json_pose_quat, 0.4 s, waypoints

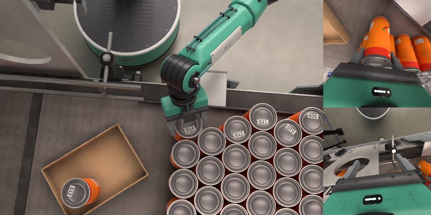R 500 -30 268, 0 0 -100, 0 100 0, 110. L 753 319 133, 45 17 -88, -36 93 0, 75. Camera 901 261 1074, -20 -2 -98, -8 100 0
{"right": {"position": [0.500, -0.030, 0.268], "rotation": [0.001, 0.000, -1.000, 0.001], "gripper": 0.110}, "left": {"position": [0.753, 0.319, 0.133], "rotation": [0.244, -0.174, 0.953, 0.047], "gripper": 0.075}}

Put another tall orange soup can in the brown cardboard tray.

{"right": {"position": [0.499, -0.030, 0.269], "rotation": [0.000, 0.000, -1.000, 0.001]}, "left": {"position": [0.751, 0.298, 0.198], "rotation": [0.248, -0.154, 0.956, 0.041], "gripper": 0.065}}
